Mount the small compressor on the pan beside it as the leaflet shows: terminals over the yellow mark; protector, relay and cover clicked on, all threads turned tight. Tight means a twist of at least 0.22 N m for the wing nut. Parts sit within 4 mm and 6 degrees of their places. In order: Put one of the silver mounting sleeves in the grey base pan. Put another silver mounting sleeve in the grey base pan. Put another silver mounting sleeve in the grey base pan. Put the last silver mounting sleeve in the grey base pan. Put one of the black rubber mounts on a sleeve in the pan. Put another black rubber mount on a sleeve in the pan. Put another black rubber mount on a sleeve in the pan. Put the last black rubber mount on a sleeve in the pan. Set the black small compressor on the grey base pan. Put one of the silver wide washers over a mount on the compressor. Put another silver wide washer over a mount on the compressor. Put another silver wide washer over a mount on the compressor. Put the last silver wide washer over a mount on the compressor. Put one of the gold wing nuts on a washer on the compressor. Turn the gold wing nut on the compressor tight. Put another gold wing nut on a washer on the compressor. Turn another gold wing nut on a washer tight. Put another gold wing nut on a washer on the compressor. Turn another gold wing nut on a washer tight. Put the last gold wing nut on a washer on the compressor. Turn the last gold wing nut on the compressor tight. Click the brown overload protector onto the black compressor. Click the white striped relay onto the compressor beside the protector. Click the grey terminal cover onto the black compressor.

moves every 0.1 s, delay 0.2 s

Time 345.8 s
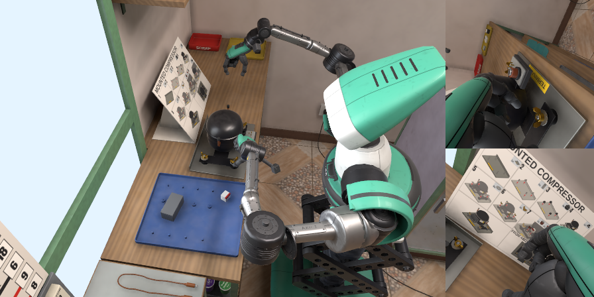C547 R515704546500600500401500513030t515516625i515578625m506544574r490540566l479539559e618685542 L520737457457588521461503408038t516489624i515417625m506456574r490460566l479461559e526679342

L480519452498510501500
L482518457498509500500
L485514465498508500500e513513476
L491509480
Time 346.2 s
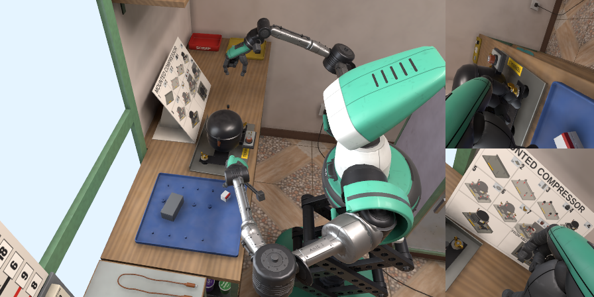C547 R515704546500600500401500513030t515516625i515578625m506544574r490540566l479539559e618685542 L511745436460588526447501415038t516489624i515417625m506456574r490460566l479461560e532685325

L496504492
hold
hold
hold
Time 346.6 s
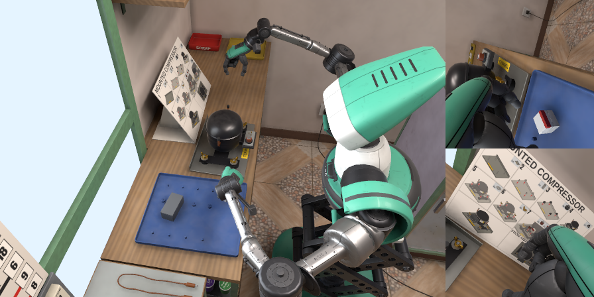C547 R515704546500600500401500513030t515516625i515578625m506544574r490540566l479539559e618686542 L507748429462588527442500419038t516489624i515417625m506456574r490460566l479461560e535689319

L502506500500501500500t500495500i500505500
L503513499500503501500
L503518499i500505500
L501517499t499496500i500505500
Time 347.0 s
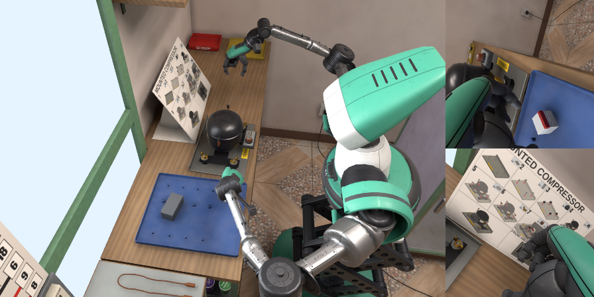C547 R515704546500600500401500513030t515516625i515578625m506544574r490540566l479539559e618686542 L508749429462588528441500419035t516487624i515419625m506456574r490460566l479461560e535689319

L500514500i500505500
L500511500t500497500i500505500
Lt500496500i500504500
Lt500496500i500504500
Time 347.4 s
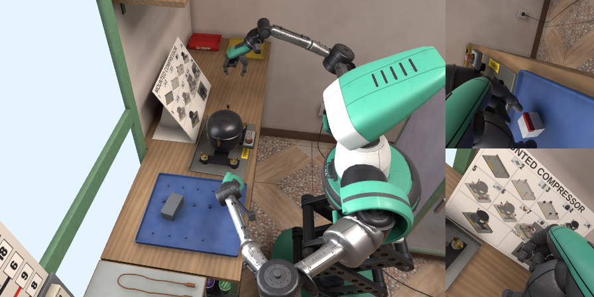C547 R515704546500600500401500513030t515516625i515578625m506544574r490540566l479539559e618686542 L508755429462588528440500420028t515483624i515425625m506456574r490460566l479461560e535693319

Lt500496500i500504500
Lt500496500i500504500
Lt500496500i500504500
Lt500496500i500504500
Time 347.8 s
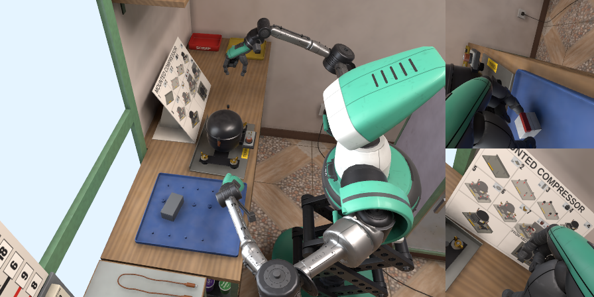C547 R515704546500600500401500513030t515516625i515578625m506544574r490540566l479539559e618686542 L508757429462588528440500420021t515478624i516430625m506456574r490460566l479461560e535694320

Lt500496500i500504500
Lt500496500i500505500
Lt500499500i499500500
Lt501489497i501512496m500500499r500500499l500500499
Lt502476492i504524491m500500497r500500497l501500497
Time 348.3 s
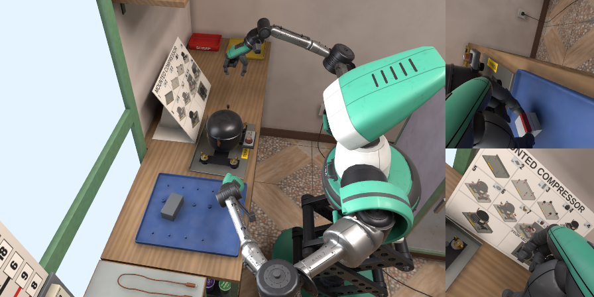C547 R515704546500600500401500513030t515516625i515578625m506544574r490540566l479539559e618686542 L508757429462588528440500420014t515474624i516433626m506456574r490460566l479461560e535694320

L503493502t503466486i506533485
L507481506500498500500m500500497r500500497l501499497e498487502
L514470514500496500500m500500497r500500497l501499497e496479505
L523464523500494500500t504468487i506532485m500500497e493473512
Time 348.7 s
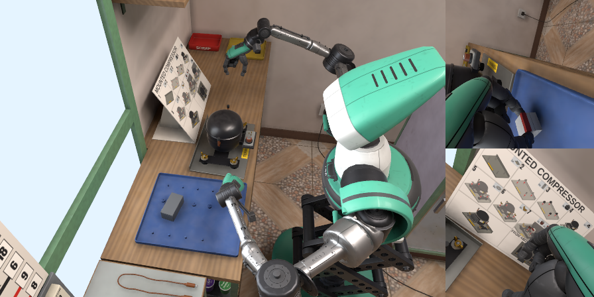C547 R515704546500600500401500513030t515516625i515578625m506544574r490540566l479539559e618686542 L509756429462588528440500420011t515472624i517435625m506456571r490460564l479461557e535693320

L529464529500493500500m500500497r500500497l500500498e491471518
L531464531500492500500m500500497r500500497l500500498
L531467534501492499500
L530471538501491499500m500500497r500499497l500499498
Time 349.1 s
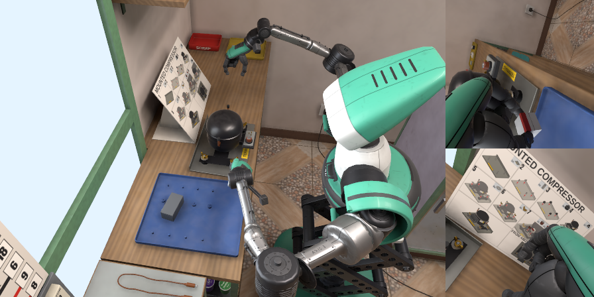C547 R515704546500600500401500513030t515516625i515578625m506544574r490540566l479539559e618686542 L516743436460588525446499416011t515472624i515435625m506456568r490460561l479460554e532683324

L529478542501491499500
L527484546500491500500e489483551
L525490548500491500500m500499498r499499499l500499499e492486557
L523495550500492500500
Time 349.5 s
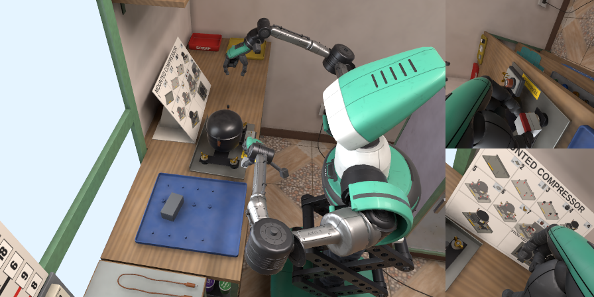C547 R515704546500600500401500513030t515516625i515578625m506544574r490540566l479539559e618686542 L528732451457588520457500410011t515472624i515435625m506456565r490459557l479459552e528674338

L522498551501492500500
L521500551501492500500r500498499
L514500551501491500500
L503500551500491500500e508516554
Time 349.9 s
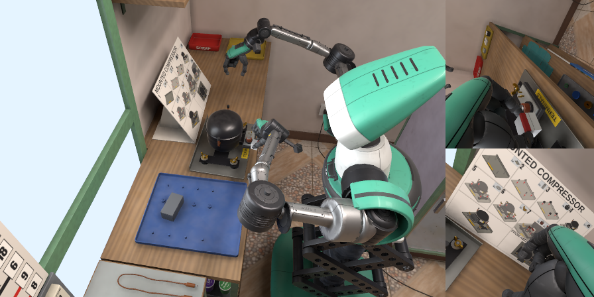C547 R515704546500600500401500513030t515516625i515578625m506544574r490540566l479539559e618685542 L537729470455588515468499405012t515472624i515436625m506455563r490458556l478458551e525670361

L492502544501492501500e506530543
L484508532501493500500e504533528
L483509518e502525515
L489505507500498501500e501513506
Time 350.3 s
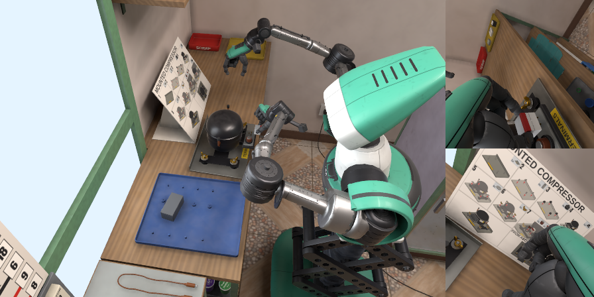C547 R515704546500600500401500513030t515516625i515578625m506544574r490540566l479539559e618686542 L540729490454588509479499402012t515472624i515436625m506455563r490457556l478458551e528676383

Le500506501
hold
hold
hold
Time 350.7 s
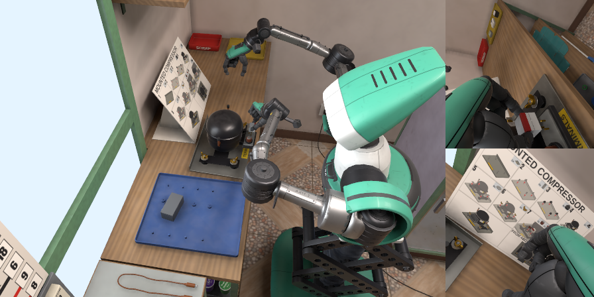C547 R515704546500600500401500513030t515516625i515578625m506544574r490540566l479539559e618686542 L535732495453588507483499401012t515472624i515436625m506455563r490457556l478458551e529683387

hold
L499506498501501500500
L499510497502501500500e496514492
L499511497e497518494
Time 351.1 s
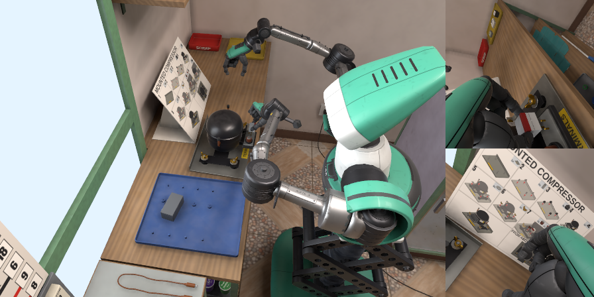C547 R515704546500600500401500513030t515516625i515578625m506544574r490540566l479539559e618685542 L535732495453588508483499401012t515472624i515436625m506455563r490457556l478458551e529683387

L498506499501500500500e499515498
L498503501e500508500
L498503501
L497503501
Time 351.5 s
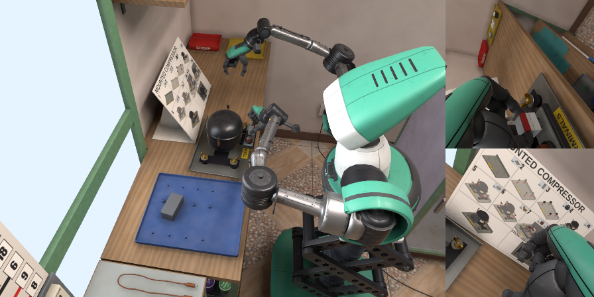C547 R515704546500600500401500513030t515516625i515578625m506544574r490540566l479539559e618685542 L535735494453588510482501402012t515472624i515436625m506455563r490457556l478458551e528688385

L497502501
L499502502
L501502502
L502501500
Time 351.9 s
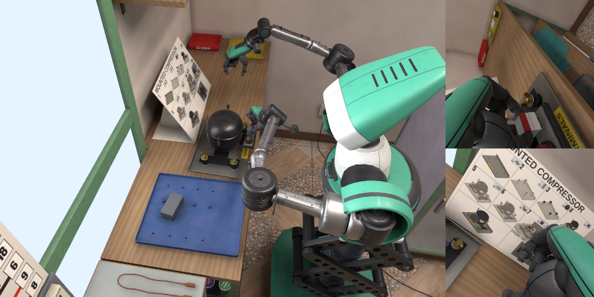C547 R515704546500600500401500513030t515516625i515578625m506544574r490540566l479539559e618686542 L534736495453588510482502402012t515472624i515435625m506455563r490457556l478458551e528690385

L503501498
L501501498
L500501498
L499501499
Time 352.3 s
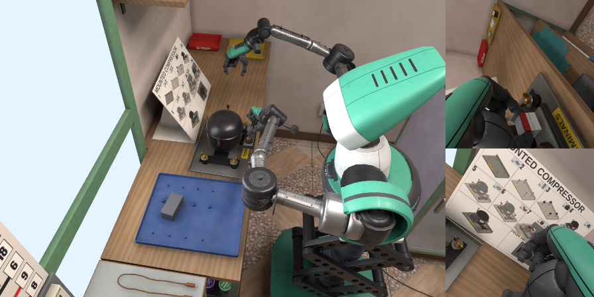C547 R515704546500600500401500513030t515516625i515578625m506544574r490540566l479539559e618686542 L534737495453588510482502402012t515472624i515436625m506455563r490457556l478458551e528690385

L499501500
hold
L500500500
hold
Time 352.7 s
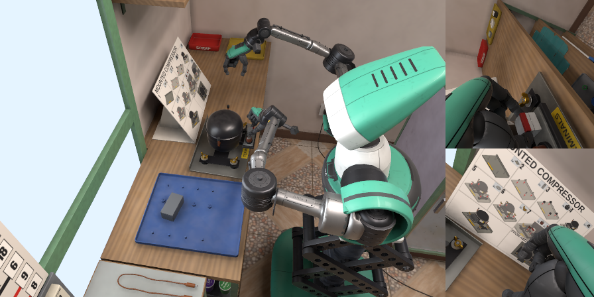C547 R515704546500600500401500513030t515516625i515578625m506544574r490540566l479539559e618686542 L534737495453588510482502402012t515472624i515435625m506455563r490457556l478458551e528690385

hold
L500504500500499500500
L500509500500498501500e501511502
L500511500e502516502
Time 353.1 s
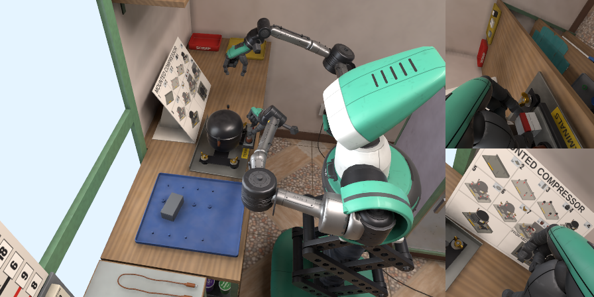C547 R515704546500600500401500513030t515516625i515578625m506544574r490540566l479539559e618686542 L534738495453588510482502402012t515472624i515435625m506455563r490457556l478458551e528690385

L500514500e502517501
L498516500e501512500
L498517499e501511501
L498517499498500499500e500508500
